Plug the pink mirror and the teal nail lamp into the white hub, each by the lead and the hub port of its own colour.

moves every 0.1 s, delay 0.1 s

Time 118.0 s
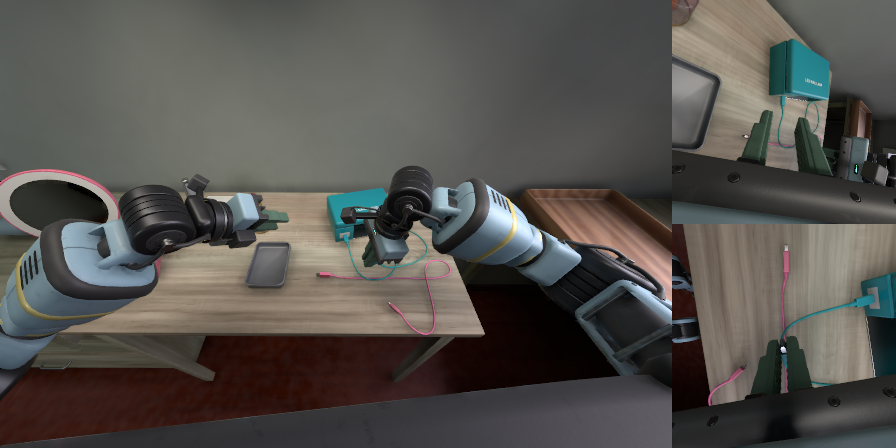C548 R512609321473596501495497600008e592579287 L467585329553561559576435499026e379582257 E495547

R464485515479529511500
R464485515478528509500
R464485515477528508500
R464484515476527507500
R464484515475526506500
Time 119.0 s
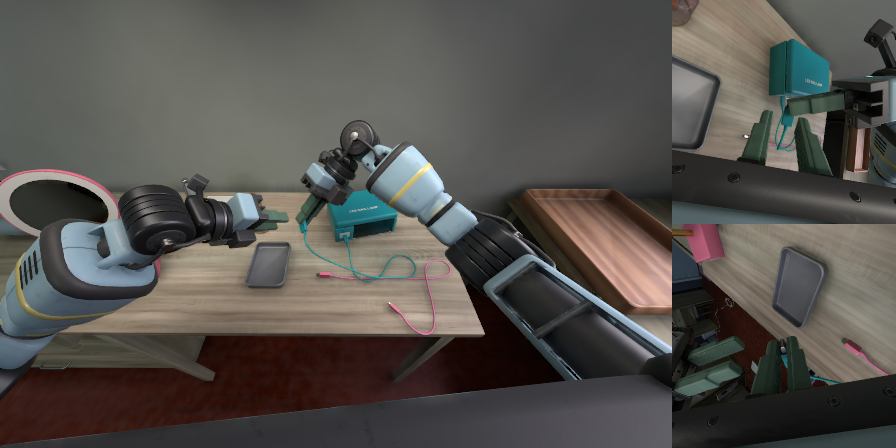C548 R473592338436568464563573526008e554572296 L467585329553561559576435499026e379582257 E495547

R487494506489507499500
R494497503495503500500
hold
R501501500500501500500
hold
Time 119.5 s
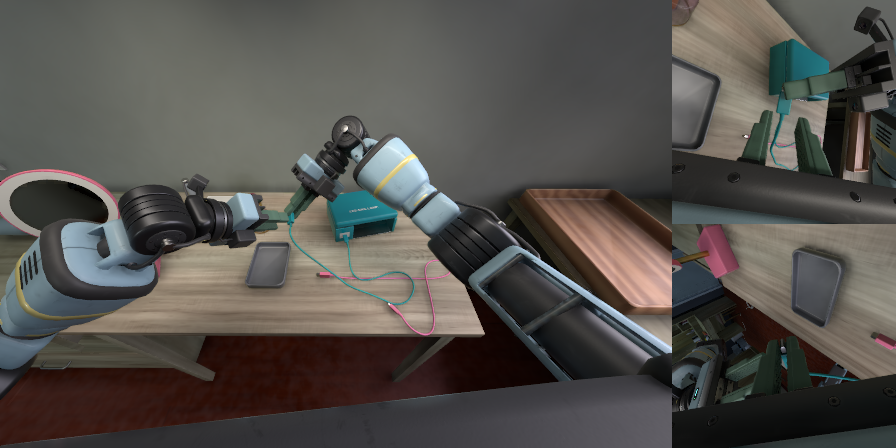C548 R471591339434565462564575517008e550569297 L467585329553561559576435499026e379582257 E495547

R500500500500500500500
hold
hold
hold
L503504504500499500500
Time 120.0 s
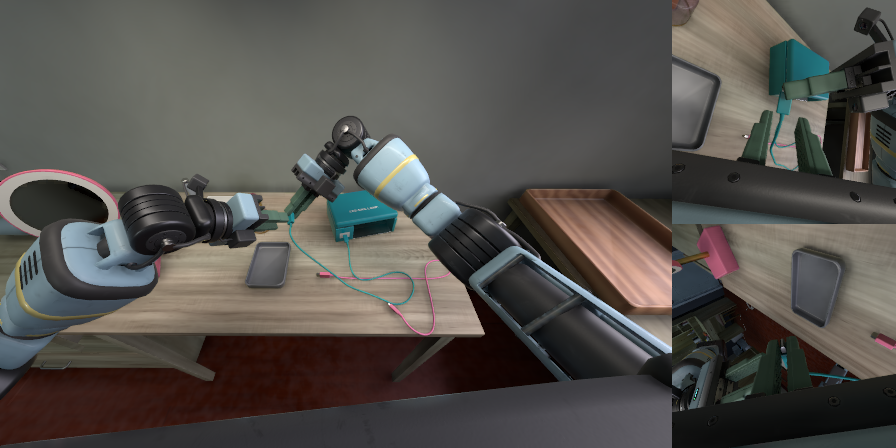C548 R471591339434565462564575518008e550569297 L467585329553561559576435499026e379582257 E495547

L507508507500498501500
L509511510
L510511511e509503507
L508509509
L505506506
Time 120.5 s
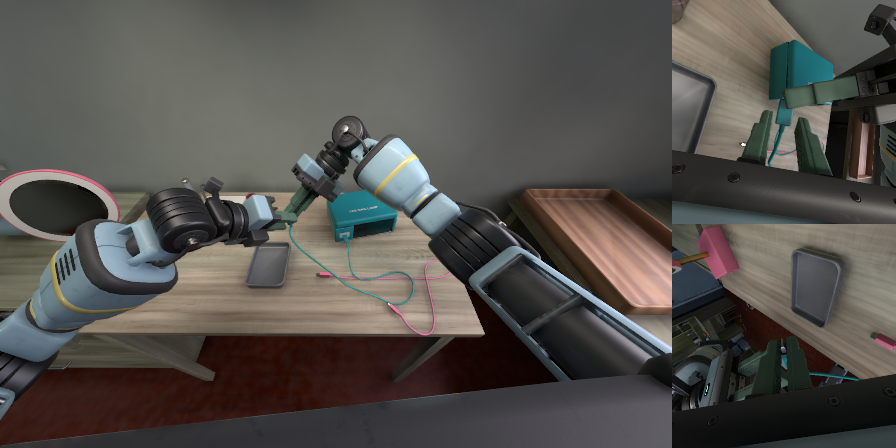C548 R471591339434565462564575518008e550569297 L472590333551562560577436501026e384584260 E495547

hold
hold
L500500500
hold
L500500500500499500474
hold
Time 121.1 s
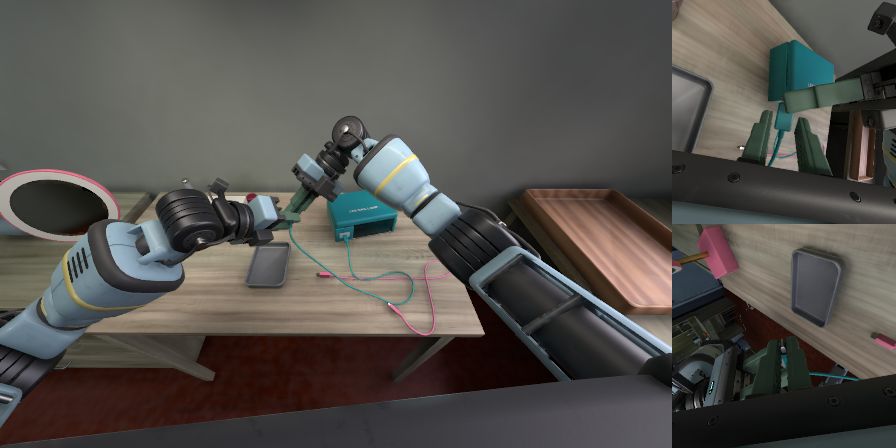C548 R471591339434565462564575518008e550569297 L472591334551562560577436501021e385585260 E495547

L500500500
hold
hold
hold
R500500500500500500514
hold
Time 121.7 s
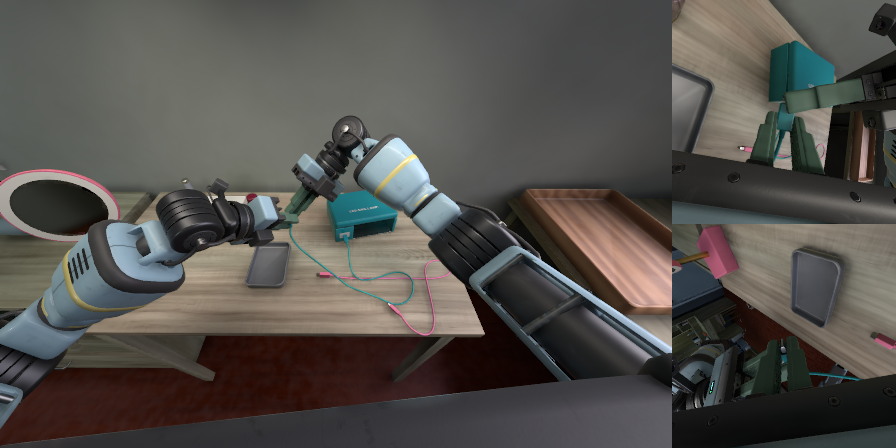C548 R471591339434565462564575518008e550569297 L472591334551562560577436501016e385585260 E495547

hold
hold
R501499501
R503497502
R507494504 L498501501500500501500
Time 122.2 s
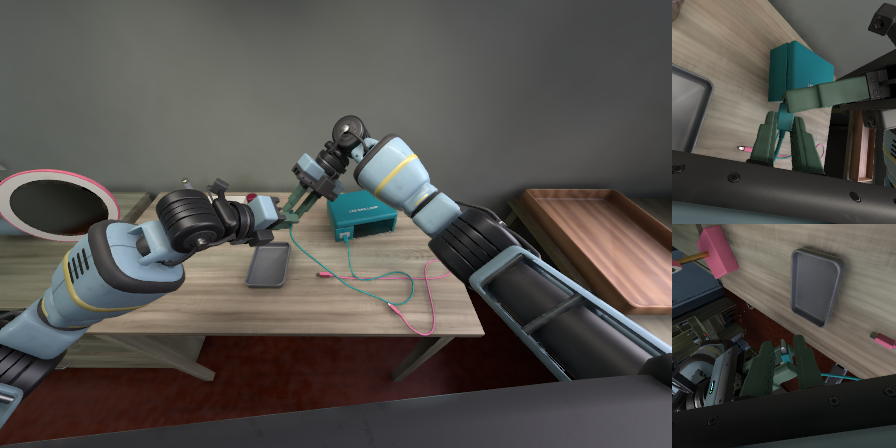C548 R472590339434565462564575518022e550569297 L472591334551562560577436501016e385585260 E495547

R511490507501500499500 L494503503499500503500
R516485510502500497500 L483508506498500506500
R520482512504500495500 L468514511497500510500
R522481513505501493500 L454518515496501514500
R522481513505501494500 L443521518496501516500
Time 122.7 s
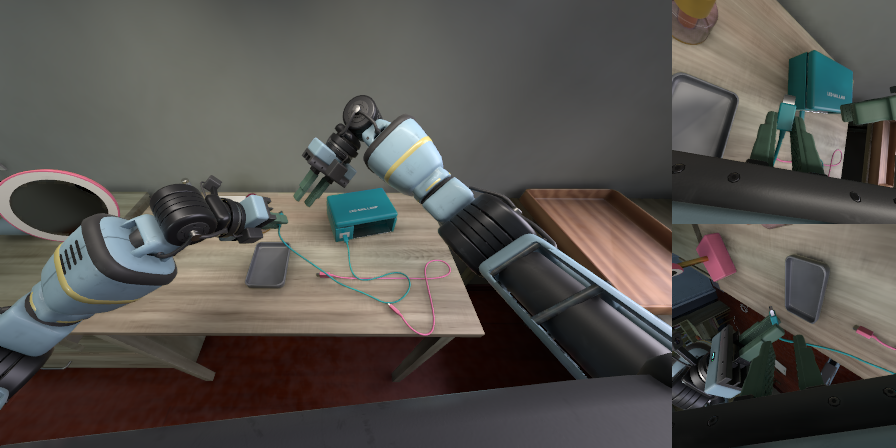C548 R482581345439572467570568521022e554562299 L456597340539573556587451503016e381581259 E495547

R518484511504501496500 L439522519496501517500
R514488509503500498500 L437522520496501517500
R509492506 L437521520496501516500e490485498
R504495503 L437522520496502516500
L437521520496502515500
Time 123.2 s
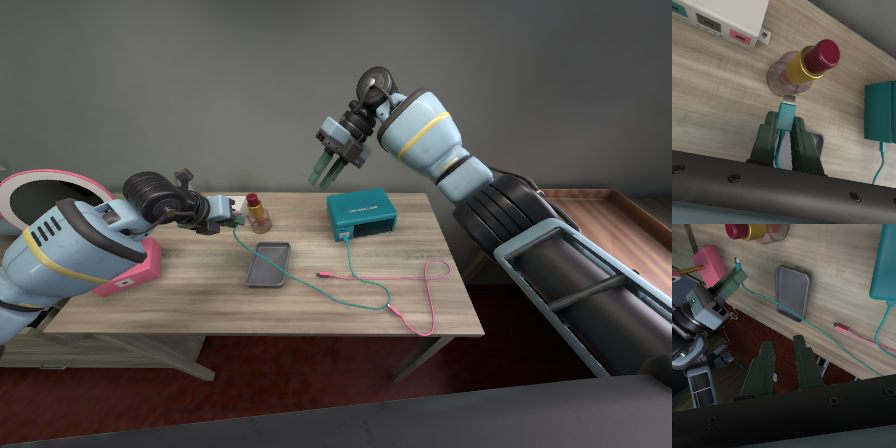C548 R487576348441575470572566524022e556556301 L422610351517585550598479503016e375574257 E495547

L437521519496502515500
L441521519497502514500
L446523519498502512500
L460522516499501508500
L479520511500501505500
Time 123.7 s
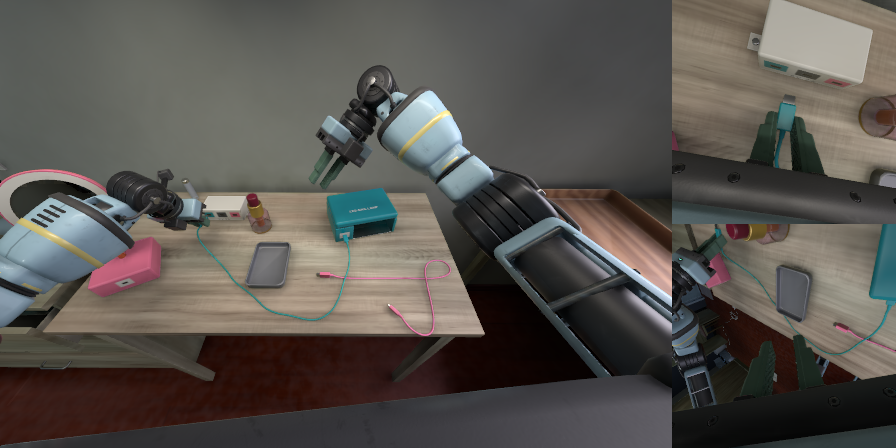C548 R487576348441575470572566524022e556556301 L395621360501589545600499501016e376572260 E495547

L494514507
hold
hold
hold
hold
R504505496502500498524 L501502504
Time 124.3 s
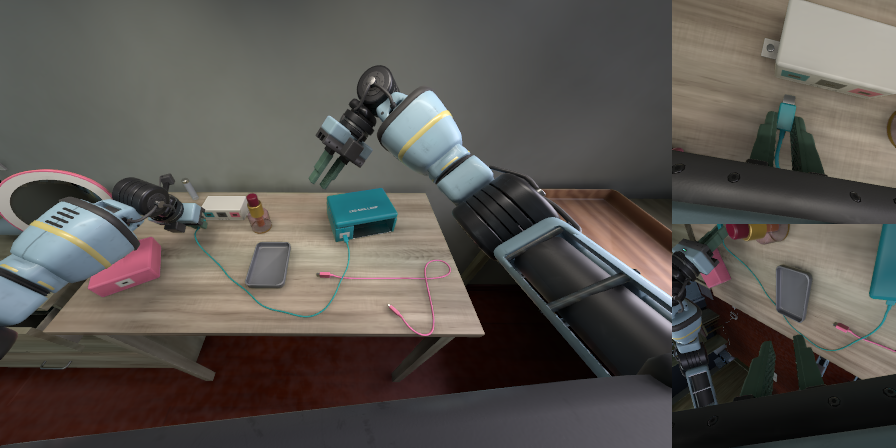C548 R487576348441575470572566524022e556556301 L394624361500589546600500500016e378573261 E495547

R509511491505500496500 L501503508
R516519484509499494500 L502503510
R520523477512498492500 L501502510500501500500
R524527471514496491500 L501501508
R527528467515496491500e541528485 L500501505
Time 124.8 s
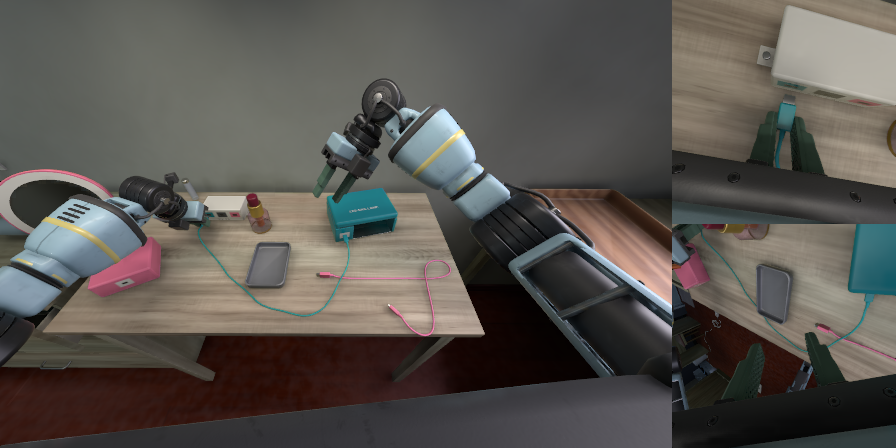C548 R494585340451585481578553534046e572568297 L395625366500589545600500499016e382573265 E495547

R529530465516495491500 L500501504
R531531462518494490500 L500501504
R533531460519494489500 L499500503
R534531459519494488500 L500501502
R533530459518493488500 L500502502
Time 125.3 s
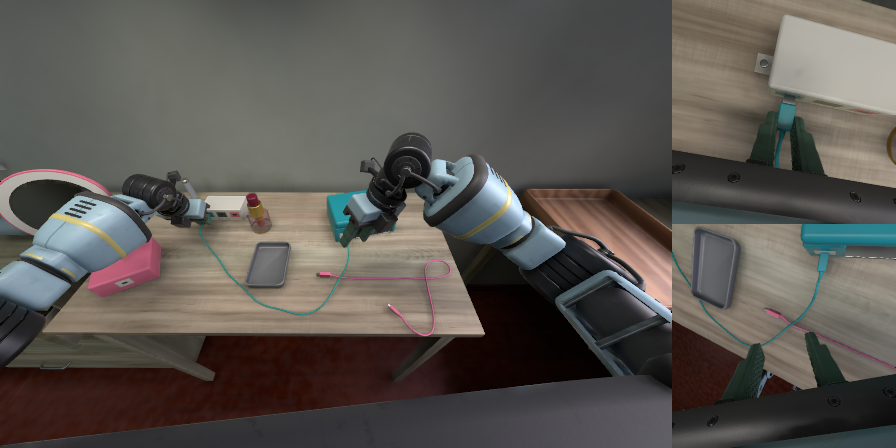C548 R513603318471595511581518556046e595578285 L395626368500589545600500499017e383573266 E495547

R533529459518493488500 L500502502
R533529461518493488500 L500503502
R531527464517493489500
R524524472513495492500
R513519486508497496500
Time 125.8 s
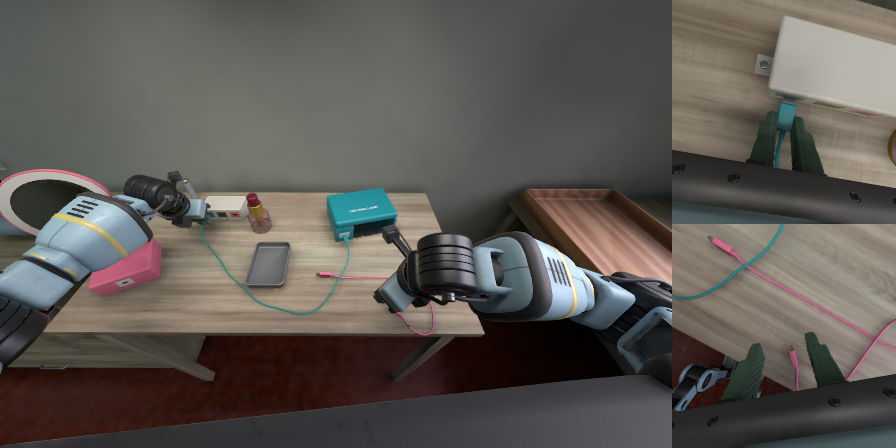C547 R529618298488592538574483565046e611583272 L395626368500589546600500499016e383573267 E495547

R505514497504498498500
R501508501
hold
hold
hold
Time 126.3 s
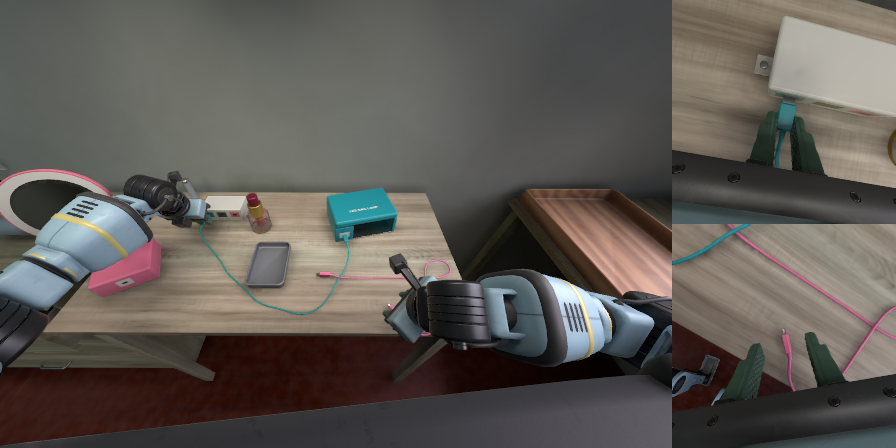C547 R531622297489591541572479566046e612584269 L395626368500589546600500499016e383573267 E495547

hold
hold
R500500502
hold
hold
R499500501
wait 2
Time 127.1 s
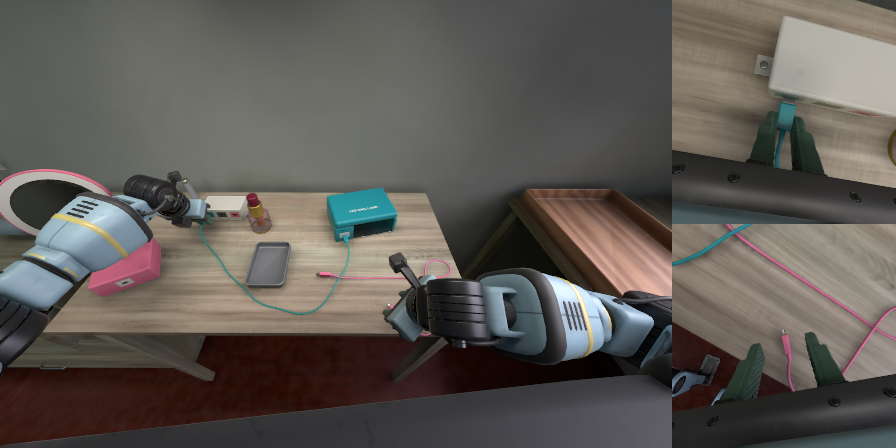C547 R530622298489591541572479566046e612584270 L395626368500589546600500499016e383573267 E495547

L500501502500500500500
L501499503501500500500
L501498505502500500500
L501498507
L501497510
L502497512503500500500
L502497512
hold
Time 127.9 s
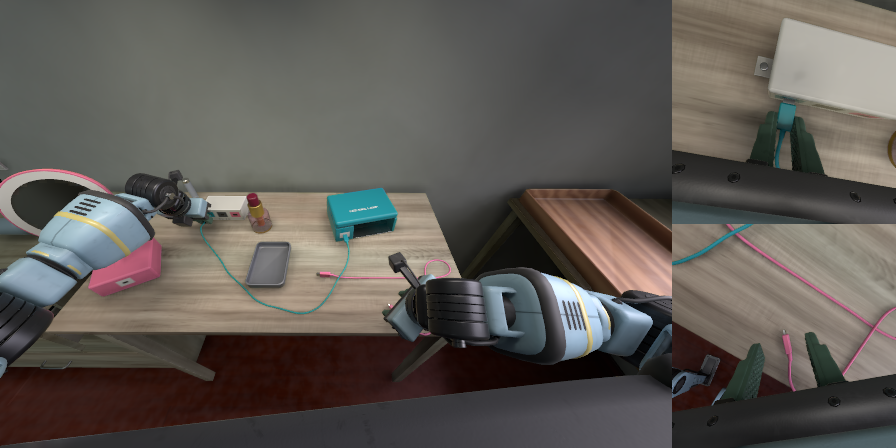C547 R530622298489590541572479566046e612584270 L395626369500589545600501500016e385573268 E495547

hold
hold
L502496512504500499500
L503495513505501499500
L503495513
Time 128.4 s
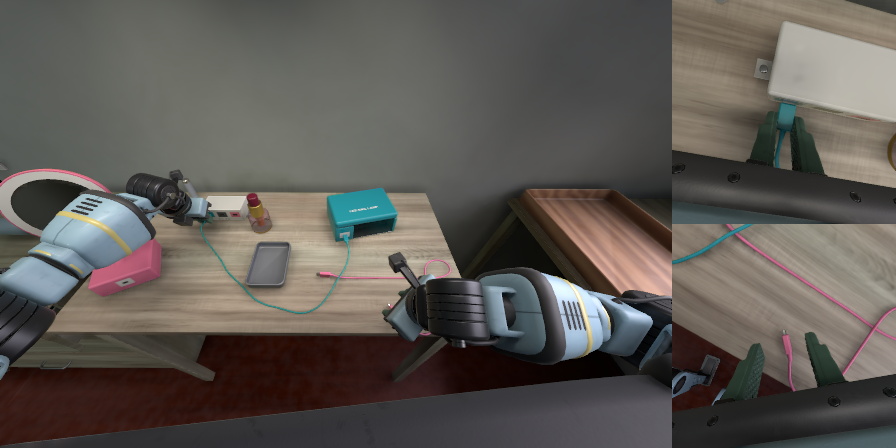C547 R530622298489590541572479566046e612584270 L395626370500589546600500499016e385573269 E495547

hold
hold
hold
R499507504499500500476 L501497506502500500500
R498514506 L500499501500500500500
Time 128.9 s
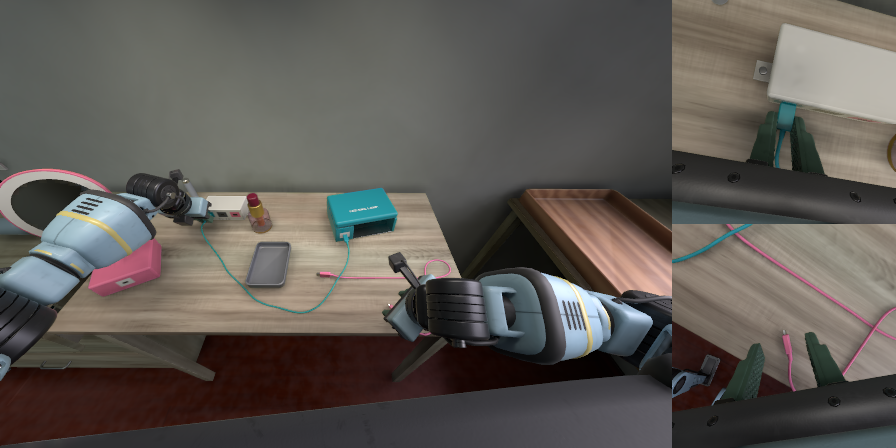C547 R530622298489591541572479566045e612584270 L395626370500589546600500499016e385573268 E495547

R498519508499500499500 L500500498499500500500
R498520508 L500501498
R498516506 L500501498
R499511504 L500501498499500500500
R499506502
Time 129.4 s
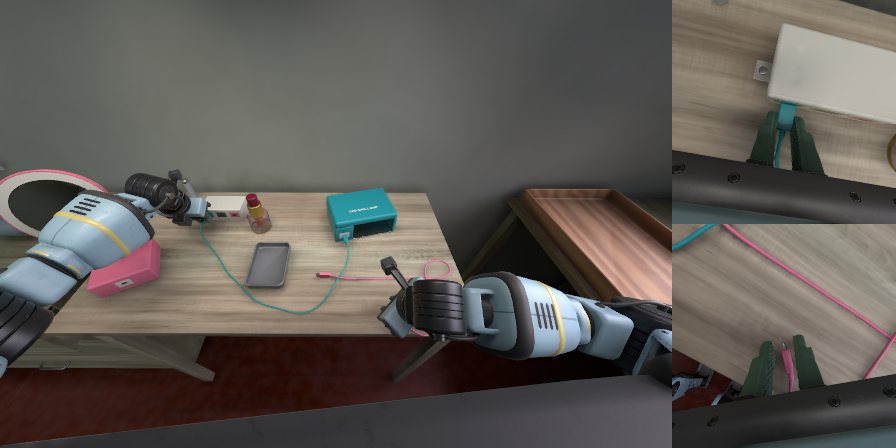C548 R529631301490591540572479566022e611587268 L395626369500589546600500500016e385573268 E495547

hold
hold
R500501501500501500479 L500501497499500500510
R500499501 L500500497499500500508
R499497502 L500493495
R499494501 L502484493
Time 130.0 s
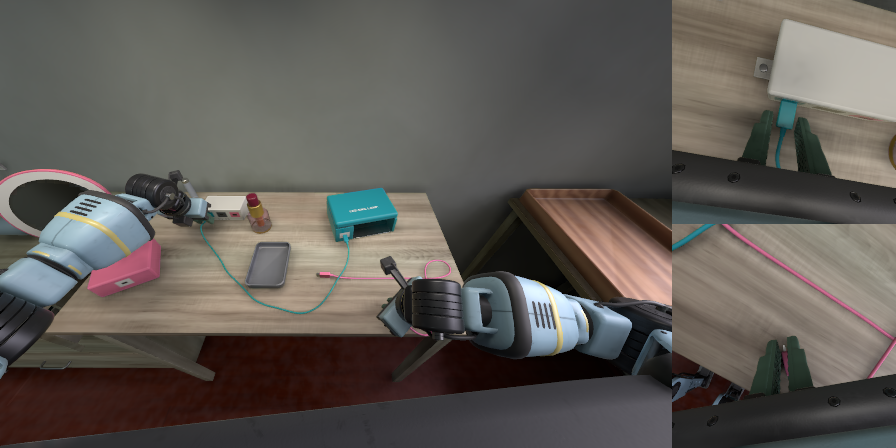C548 R529631302490591540573480566007e610587269 L395626369500589545600500499024e384573267 E495547

R498487501500501501500 L512475484499500498500
R495480503499503503500 L524469475498501495500
R487475506498509508500 L537470467498501491500
R480475508497513512500 L547476462497502489500
R475477509496516515500e484503511 L551480460497503487500
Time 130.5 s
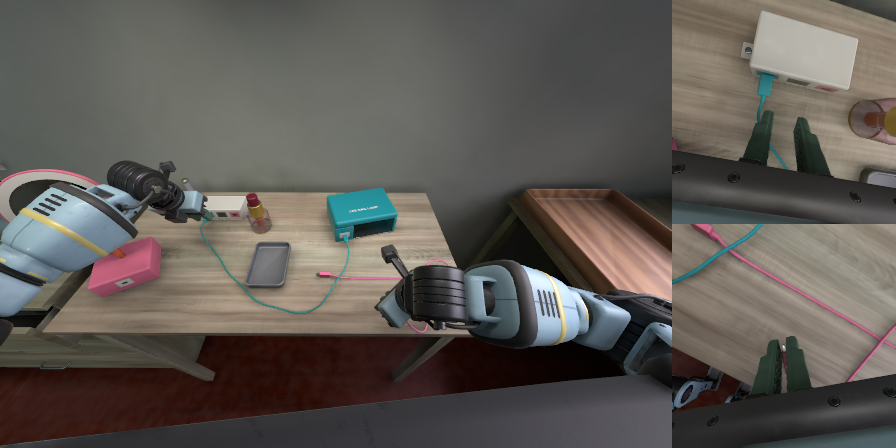C548 R524620304484591539582490557007e607587272 L409611354511590543599489498024e375570259 E495547

R473478510496517517500 L553482460497503486500e489500486
R472479509496518518500 L553483460497502485500
R472481508496518518500 L553484460498502485500
R472482507496517519500 L554484460498503485500
R472481507495517519500 L554483460498503484500
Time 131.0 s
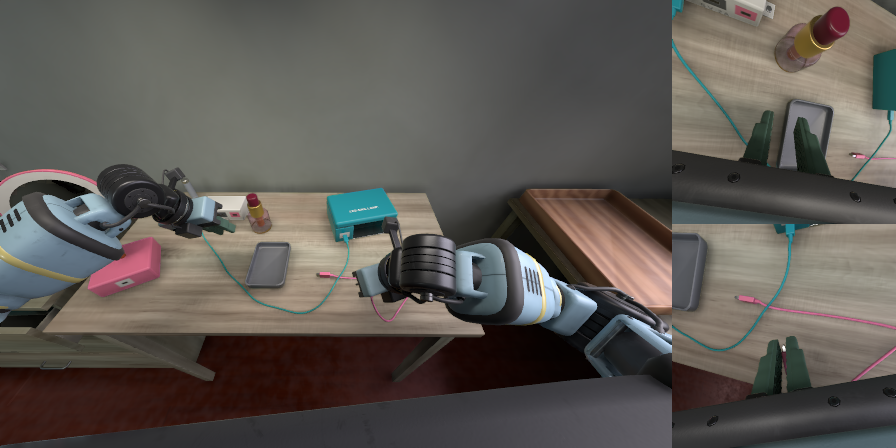C548 R510610309469587539593519530007e597591276 L435602335533586539594467495024e371572253 E495547

R472480507495517519500 L554482459498503484500
R472481507495516519500 L553482459498503484500
R474481505495515520500 L553482459498503483500
R475481504495514519500 L553482460499503483500e505511499
R479484503496512516500 L550483463500503484500
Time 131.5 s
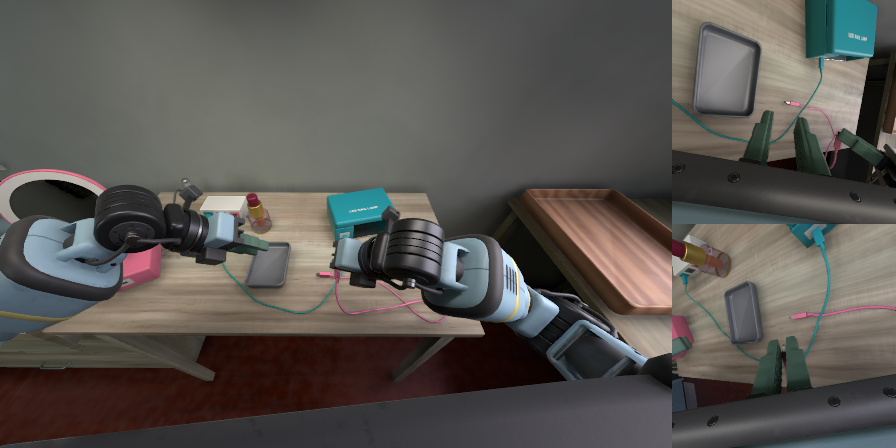C548 R494599312450575544582556497007e585599275 L466591311560572534578438491024e372577251 E495547

R484487502497509513500 L544486468500503486500
R490491500498505509500 L533493481500502490500
R494494500500503506500 L522500492500501494500
L510502498
L503501500
